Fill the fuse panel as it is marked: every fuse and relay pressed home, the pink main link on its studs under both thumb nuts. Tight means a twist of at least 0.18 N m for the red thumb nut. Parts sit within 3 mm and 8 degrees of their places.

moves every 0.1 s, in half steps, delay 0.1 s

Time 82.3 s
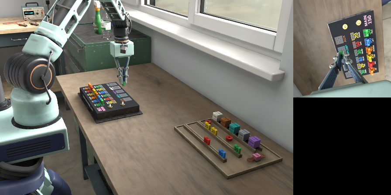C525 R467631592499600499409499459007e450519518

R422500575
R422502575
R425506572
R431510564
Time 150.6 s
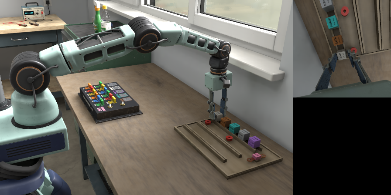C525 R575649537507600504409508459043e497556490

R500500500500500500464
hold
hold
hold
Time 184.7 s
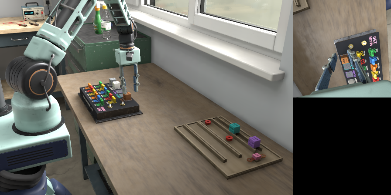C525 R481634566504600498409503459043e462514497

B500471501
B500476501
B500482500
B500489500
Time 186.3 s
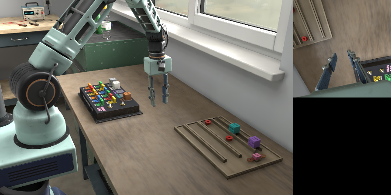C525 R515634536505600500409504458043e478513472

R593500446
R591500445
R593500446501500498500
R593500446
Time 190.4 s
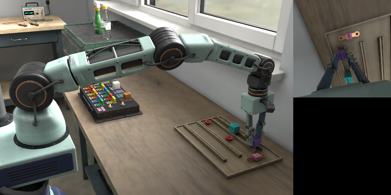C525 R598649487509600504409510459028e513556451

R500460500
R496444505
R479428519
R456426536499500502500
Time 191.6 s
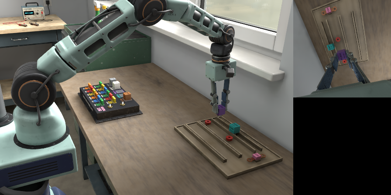C525 R565628515508600503409508458028e496526461

R417500571
R420500570499500502500
R417500571
R417498571499500502500
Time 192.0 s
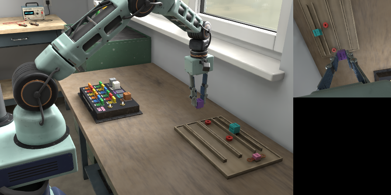C525 R547629530506600502409506459028e490522469

R417498571
R418502569
R417502571501500503500
R419500572
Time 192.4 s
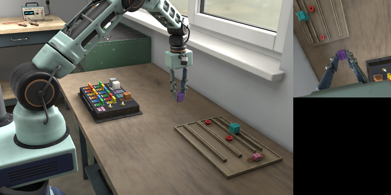C525 R529629546505600502409506459028e483522477

R417498571
R418500569499500502500
R417500571
R419500572
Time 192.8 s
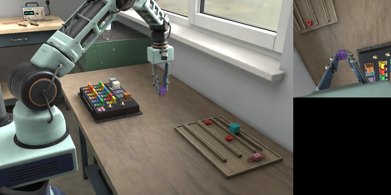C525 R511628561504600501409504459028e477524487

R417500571
R417500571
R416500573501500503500
R416500573
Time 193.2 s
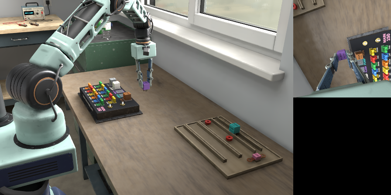C525 R493628577503600501409503459028e469529498

R417500571
R418502569
R421508568499498502500
R431518560
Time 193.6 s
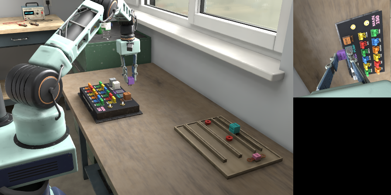C525 R477629590502600501409502459028e461536506

R449532543
R469538526502500501500
R488532512
R498524504
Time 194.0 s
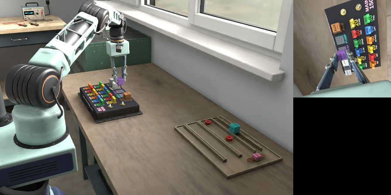C525 R466635600501600500409501458028e454548514

R500514500
R500510500
hold
hold
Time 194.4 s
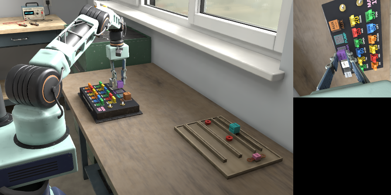C525 R465638600501600500409501458028e454550515

hold
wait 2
R501504498
R500508496
R500508496
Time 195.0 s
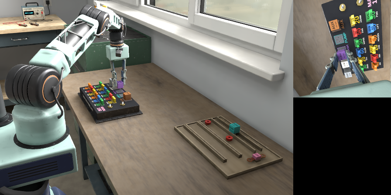C525 R465639600501600500409501458028e455550515

R501506498
R502506501
R500510500
R500510500
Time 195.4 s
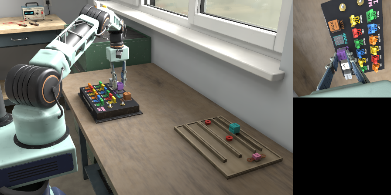C525 R466640600501600500409501458028e455550515

R500510500
R500508500
hold
hold
R500522500
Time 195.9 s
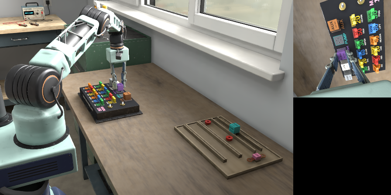C525 R466642600501600501409501458028e455550515

R500536500
R499542502
R499546502
R499544502497500501500
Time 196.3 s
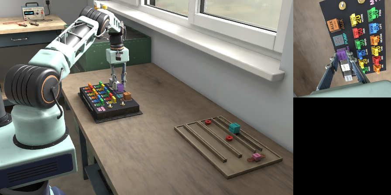C525 R466643600501600501409501458028e455552515

R500536500
R500522500
R500506500
R500502500
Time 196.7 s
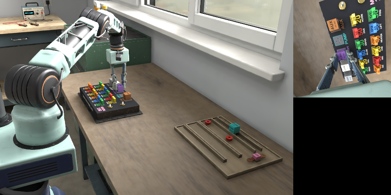C525 R466643600501600500409501458028e455552515

hold
hold
R500518500
R500534500
R500546500
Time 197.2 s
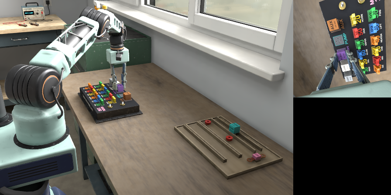C525 R466643600501600500409501458028e455552515

R500554500
R500548500
R500536500
R500520500
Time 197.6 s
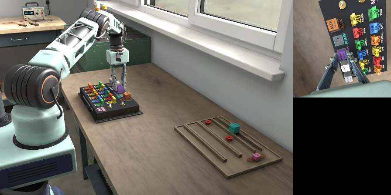C525 R466644600501600501409501458028e454553516

R500504500
R500500500
R500498500
hold
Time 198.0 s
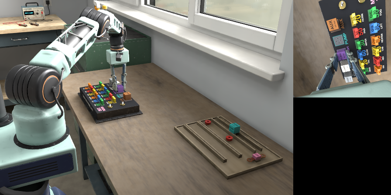C525 R466644600501600500409501458028e455552515

hold
R500500500500500500514
hold
hold
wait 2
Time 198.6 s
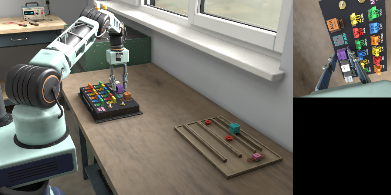C525 R466644600501600500409501458043e455551515

hold
R500498500
R500496500
R500484500
R500468500
R512462492
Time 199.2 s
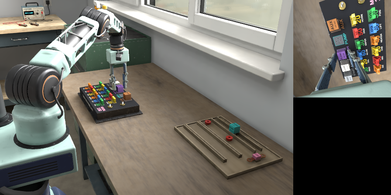C525 R466642600501600500409501458043e455551515

R532468477
R557478459
R576488445
R585496439e556460455
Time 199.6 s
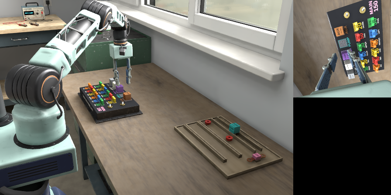C525 R474635594501600500409501458043e461541508

R589500436
R589500434501500498500
R589500436
R589500436
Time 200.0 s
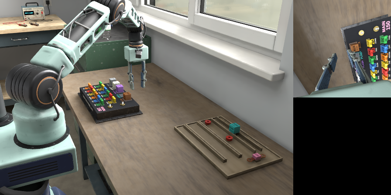C525 R493635580502600501409502458043e472533498

R589502436498500499500
R589500436499500497500
R586500437
R587500435
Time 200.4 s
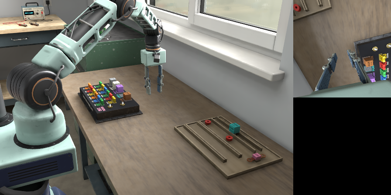C525 R512635566503600501409503458043e480530489

R586500437
R588500438501500498500
R588500438
R589500436
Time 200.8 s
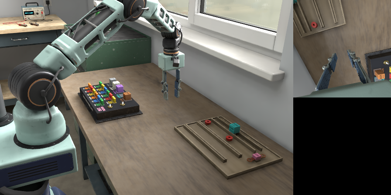C525 R531635552504600502409504458043e488530481

R586500437499500497500
R586500437
R586500437
R589500436501500498500
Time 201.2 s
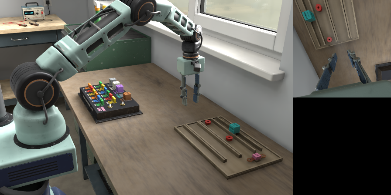C525 R548635540505600502409505458043e493532475

R588500438
R588500438
R588502438
R585504439502500496500
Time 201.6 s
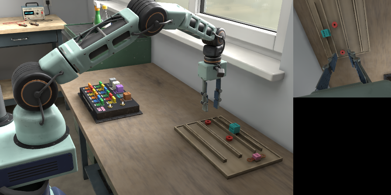C525 R570635524505600503409506458043e503541467

R578508444
R563514455
R543524471
R524524484499500497500
